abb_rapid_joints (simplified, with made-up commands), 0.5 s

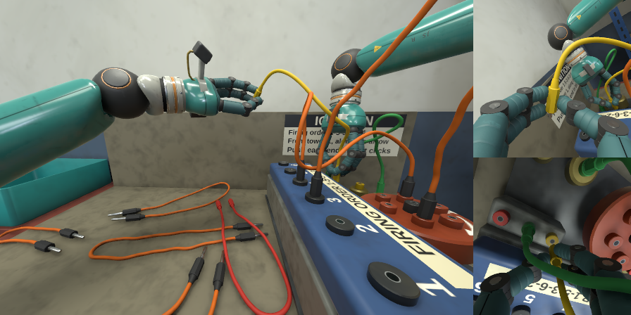R joints 96 60 -83 70 -70 88 5, 541 -269 959, -16 11 -98, -90 -42 10, 1, tips 0 -10 146, 12 10 147, -12 6 146. L joints 55 29 -27 99 86 -31 24, 559 -69 1119, 38 -92 4, -74 -33 -58, 8, tips 0 13 145, 12 -11 147, -12 -13 146. Torso joints 470. Base. Head -4 13. Camera 201 -7 1072, 97 -7 -23, -7 -100 0
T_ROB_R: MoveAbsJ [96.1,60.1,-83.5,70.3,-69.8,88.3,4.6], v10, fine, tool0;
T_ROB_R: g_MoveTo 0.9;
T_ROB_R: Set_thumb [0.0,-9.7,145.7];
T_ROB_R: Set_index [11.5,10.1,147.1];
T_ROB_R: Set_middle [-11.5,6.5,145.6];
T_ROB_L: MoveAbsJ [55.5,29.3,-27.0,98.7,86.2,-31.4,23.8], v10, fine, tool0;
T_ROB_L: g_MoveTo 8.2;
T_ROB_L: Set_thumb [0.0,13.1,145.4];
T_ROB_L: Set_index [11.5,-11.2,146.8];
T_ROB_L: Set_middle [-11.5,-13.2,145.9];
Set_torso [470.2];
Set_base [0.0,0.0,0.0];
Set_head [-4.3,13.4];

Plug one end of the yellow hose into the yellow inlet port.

T_ROB_R: MoveAbsJ [95.7,61.0,-83.7,72.9,-71.2,86.3,6.0], v30, fine, tool0;
T_ROB_R: g_MoveTo 0.0;
T_ROB_R: Set_thumb [0.0,2.1,140.9];
T_ROB_R: Set_index [11.5,-9.7,137.9];
T_ROB_R: Set_middle [-11.5,3.4,144.1];
T_ROB_L: MoveAbsJ [55.6,29.3,-27.0,98.6,86.3,-31.5,23.8], v10, fine, tool0;
T_ROB_L: g_MoveTo 0.0;
T_ROB_L: Set_thumb [0.0,2.7,141.2];
T_ROB_L: Set_index [11.5,-2.6,143.1];
T_ROB_L: Set_middle [-11.5,-4.0,142.0];
Set_base [0.0,0.1,0.0];
